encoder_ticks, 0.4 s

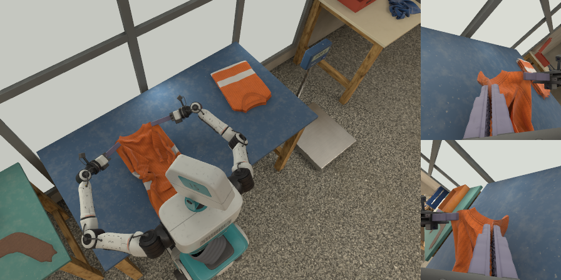R joints 53 35 -37 72 -70 58 -6, 648 -110 136, 37 88 -31, 44 -46 -77, 4. L joints 56 42 -49 76 -61 49 -7, 643 120 135, 41 -86 -30, -43 -48 77, 4. Torso joints 277. Base. Camera -298 249 1684, 38 -31 -87, -60 -80 3
2645,2445,1625,2862,1249,2713,1979,4,2683,2531,1493,2914,1357,2608,1969,4,277,0,0,2048

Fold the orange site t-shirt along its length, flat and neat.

2684,2414,1577,2789,1210,2698,2083,0,2728,2493,1438,2837,1323,2606,2083,5,277,0,0,2048
